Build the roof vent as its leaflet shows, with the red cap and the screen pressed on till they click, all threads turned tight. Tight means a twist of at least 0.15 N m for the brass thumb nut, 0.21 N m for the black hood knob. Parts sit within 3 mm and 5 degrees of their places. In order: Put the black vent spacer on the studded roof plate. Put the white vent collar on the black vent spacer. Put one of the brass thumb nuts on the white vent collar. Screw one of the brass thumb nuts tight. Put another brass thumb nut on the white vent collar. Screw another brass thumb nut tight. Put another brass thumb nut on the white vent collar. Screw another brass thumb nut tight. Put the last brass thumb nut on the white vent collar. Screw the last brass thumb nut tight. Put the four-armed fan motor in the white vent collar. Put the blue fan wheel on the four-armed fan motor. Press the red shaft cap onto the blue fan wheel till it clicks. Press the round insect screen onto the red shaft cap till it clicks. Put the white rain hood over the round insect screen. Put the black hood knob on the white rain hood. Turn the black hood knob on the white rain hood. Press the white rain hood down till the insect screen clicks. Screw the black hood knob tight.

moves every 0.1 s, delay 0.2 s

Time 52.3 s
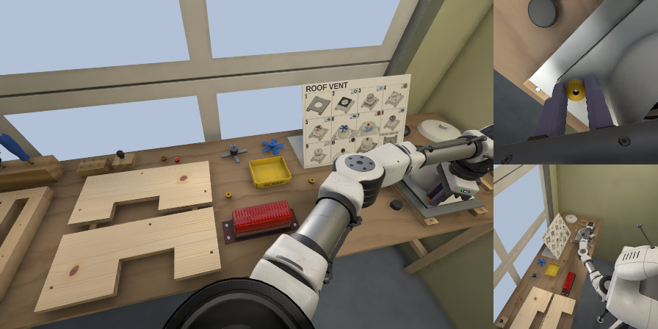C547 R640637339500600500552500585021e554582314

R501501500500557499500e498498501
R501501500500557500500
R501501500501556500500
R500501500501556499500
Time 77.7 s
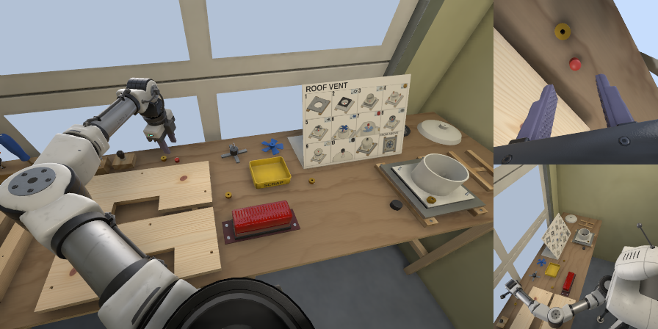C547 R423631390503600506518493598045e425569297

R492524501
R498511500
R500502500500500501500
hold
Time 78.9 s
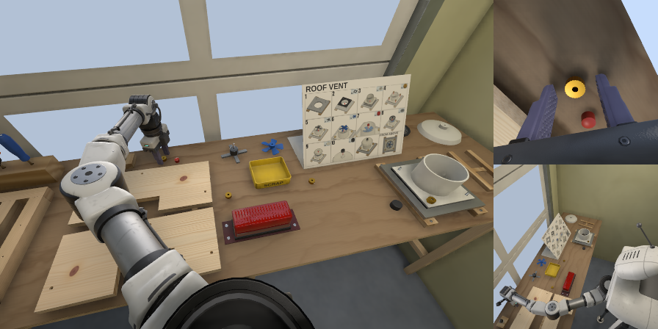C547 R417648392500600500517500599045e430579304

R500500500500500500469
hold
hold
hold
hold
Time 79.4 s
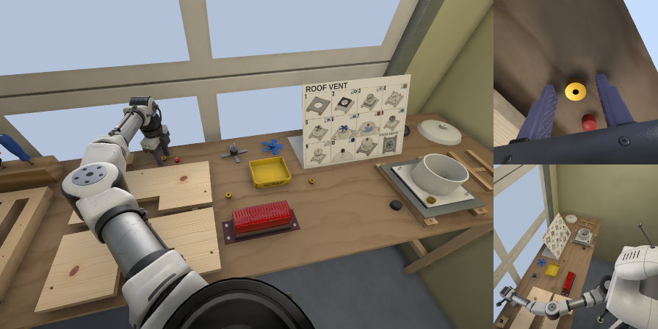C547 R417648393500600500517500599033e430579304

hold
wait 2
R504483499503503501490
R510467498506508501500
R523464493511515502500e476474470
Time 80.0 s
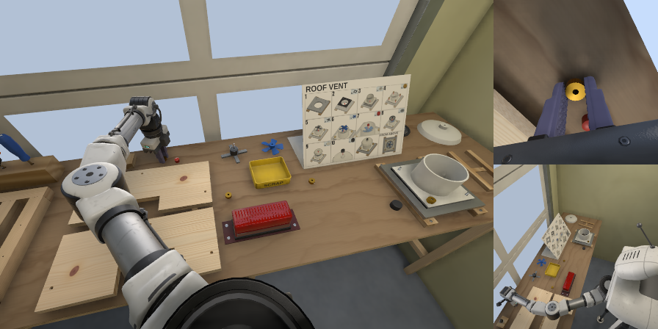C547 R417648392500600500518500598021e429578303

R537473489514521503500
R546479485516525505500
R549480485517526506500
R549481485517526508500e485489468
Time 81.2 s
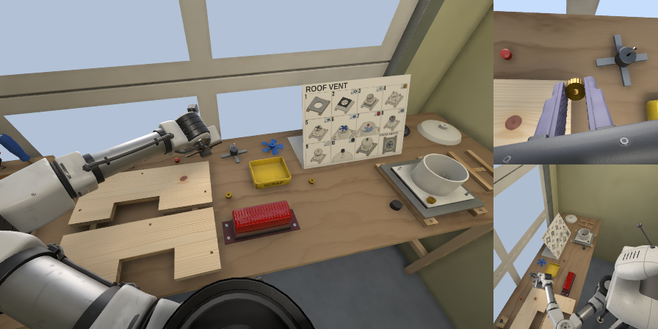C547 R469618377494575566594483529021e413559272

R532487489509509511500
R518492495504504506500
hold
R501500500500501500500
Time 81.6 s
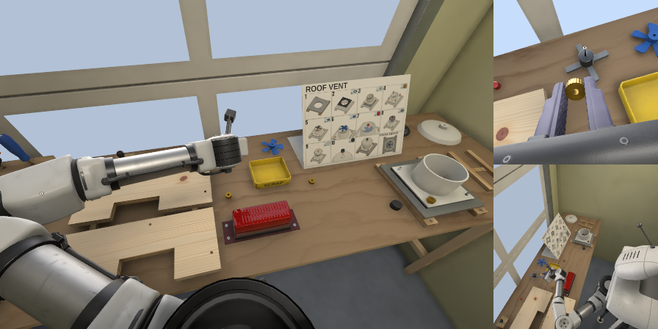C547 R485611372492562578600500510021e416556277

hold
hold
hold
B500498500
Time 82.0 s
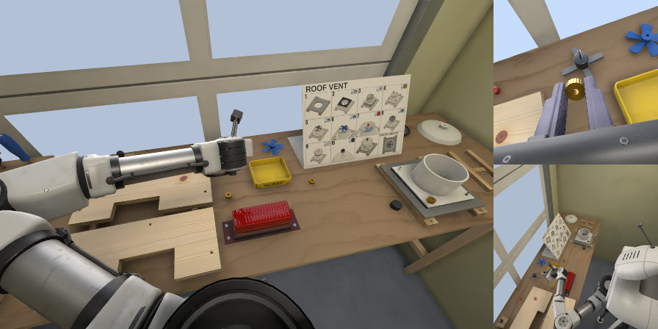C547 R486610372493561579600500509021e416556277

B501493500
B502488500
B502482500
R500500500 B502477500
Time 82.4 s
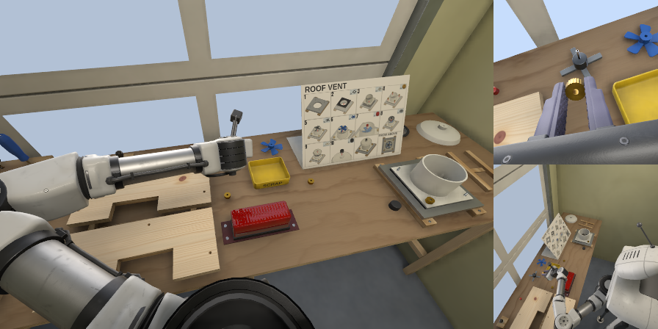C547 R486610372493561579600500509021e416556277

B503472500
B504468500
B504464500
B505461500
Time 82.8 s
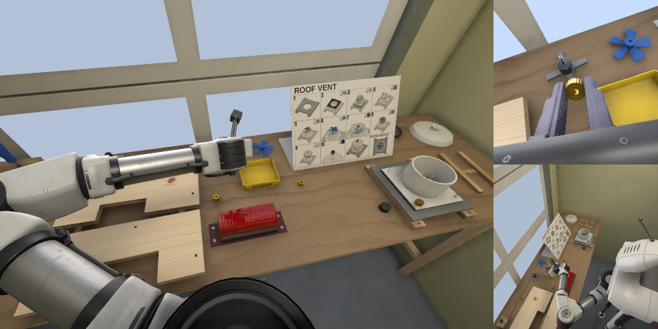C547 R486610372493561579600500509021e416556277

B505459500
B505458500
B505457500
B505457500
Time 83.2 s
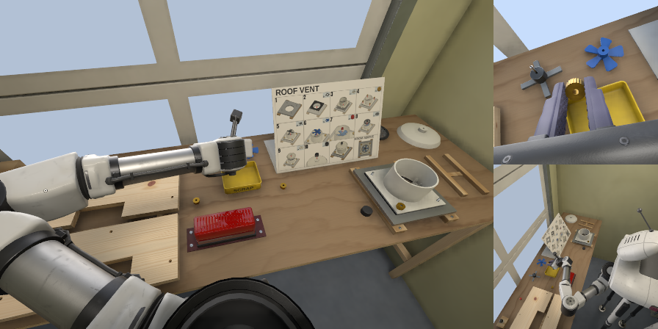C547 R486610371493561579600500509021e416556277

B505458500
B504459500
B504461500
B504465500
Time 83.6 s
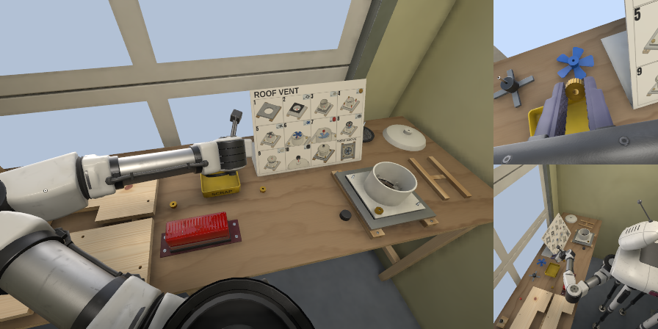C547 R486610371493561579600500509021e416556277

B504469500
B503473500
B503477500
B502482499
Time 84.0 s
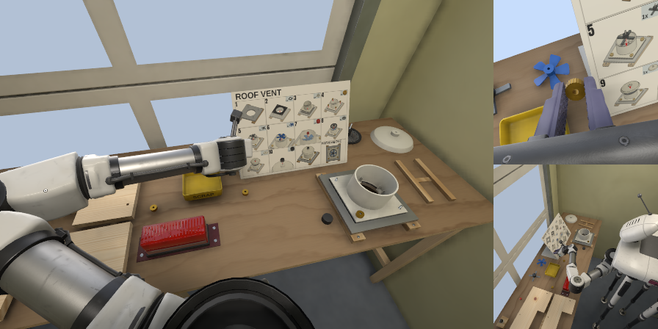C547 R486610371493561579600500509021e416556277

B501488500
B501494500
hold
hold
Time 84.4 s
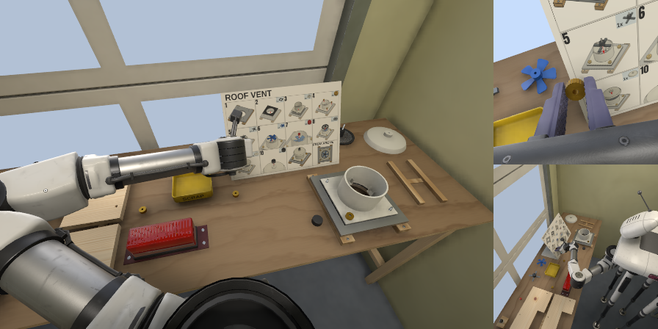C547 R485610371493561579600500509021e416556277

hold
hold
hold
hold
R516502498496496494500
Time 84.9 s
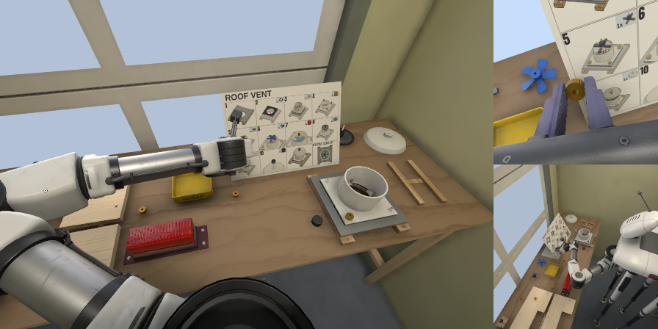C547 R486610371493561579600500509021e416556277

R534503495492490488500
R548505493487484483500
R553506492484480480500
R554506491483478480500
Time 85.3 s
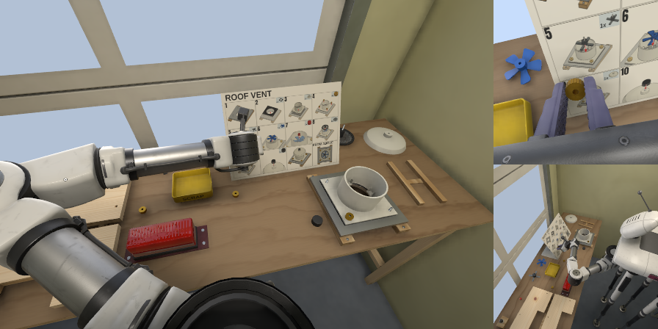C547 R497612370493570571596486523021e421558289

R552506491482476481500e538510548
R550505491482475482500e541509543
R549505491482474484500e542511539
R549504491483473486500e542511535
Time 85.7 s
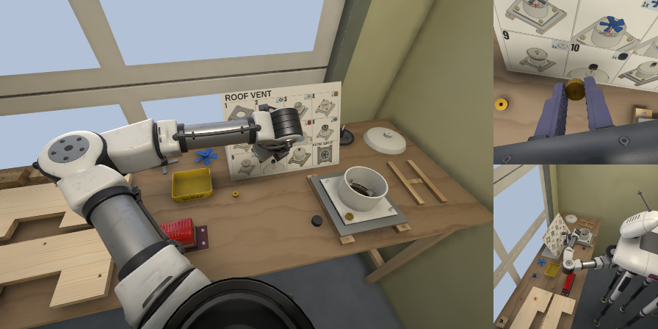C547 R520614366495588548576472559021e437563310

R549504491483472488500e545511532
R551504491482471490500e550511530
R553504491482471492500e553511527
R555504490483472494500e555507523
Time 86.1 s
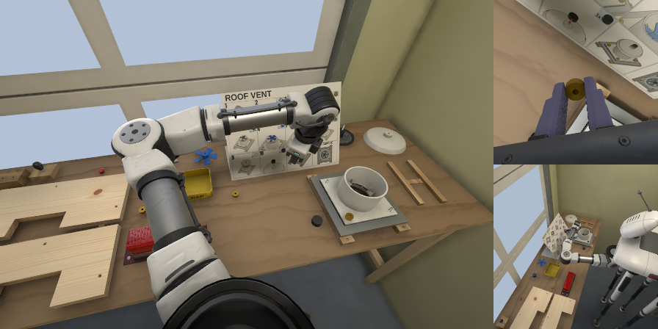C547 R541616362498598522540481590021e456568324

R553503491485475496500e552507518
R541502494490484498500e538505511
R525502497e524503506
R511501499e510499502
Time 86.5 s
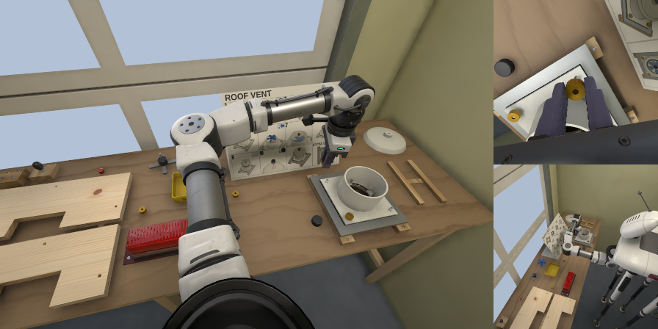C547 R562617359500600500506500600021e477571332

R504500500e504500501
Re500501500
hold
hold
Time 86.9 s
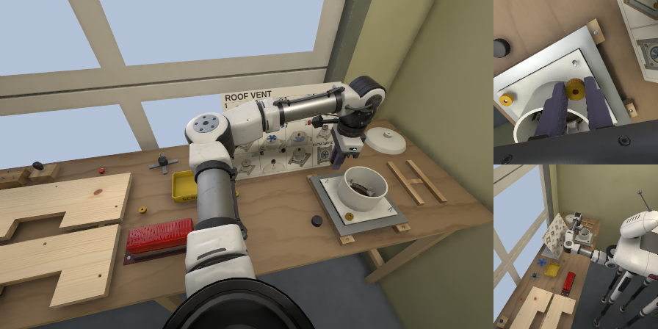C547 R565618359500600500505500600021e480571332

R500499500
R500501499
R500512499
R500523499
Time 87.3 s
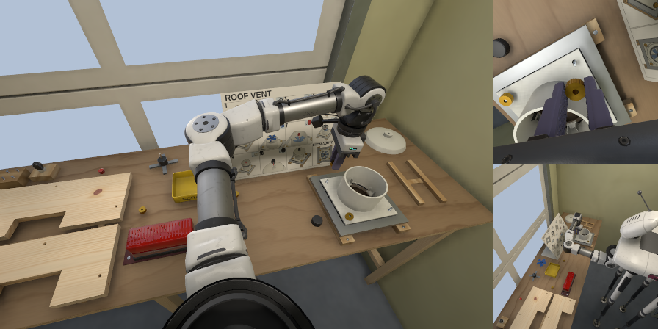C547 R565618359500600500505500600021e480571332

R500528499
R500526499e500510500
R500522499
R500518500500500500500
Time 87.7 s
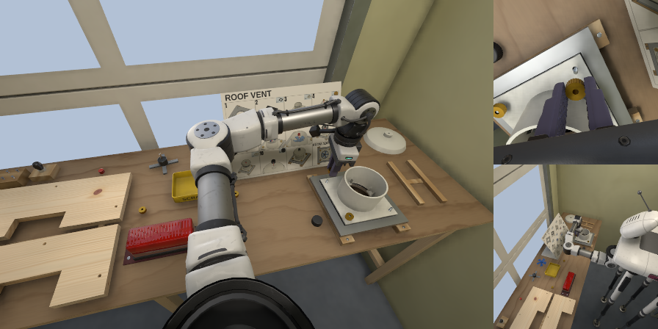C547 R565628358500600500505500600021e480576332

R500510500
R500503500
hold
hold
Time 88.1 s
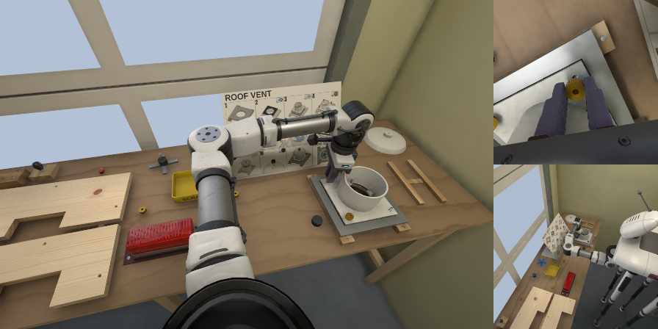C547 R565633358500600500505500600021e479579332

R500501500
R500503500
R500504500
R500504500
R500504500
R500504500
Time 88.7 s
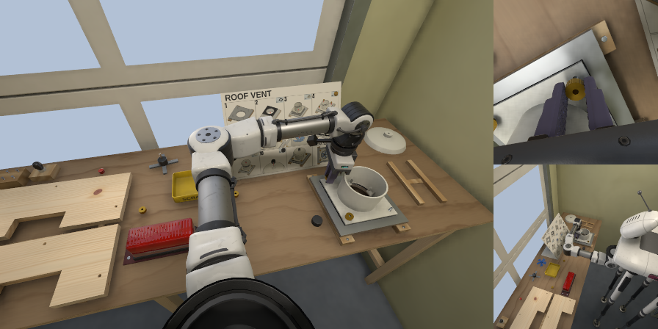C547 R565634358500600500505500600021e479579332

R500504500
R500504500
R500504500
R500504500
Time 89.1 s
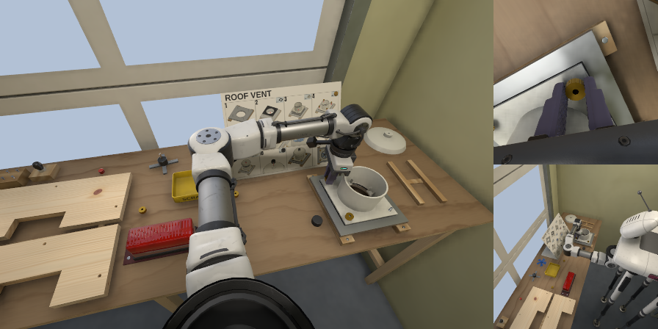C547 R565636358500600500505500600021e479580332

R500503499
R500500500
hold
hold
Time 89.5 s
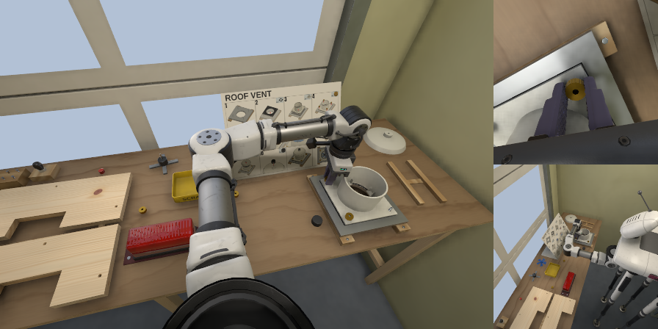C547 R565636358500600500505500600021e479581332

hold
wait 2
R500500499500504500500
R500500499500524500500
R500500499500547500500e500500500
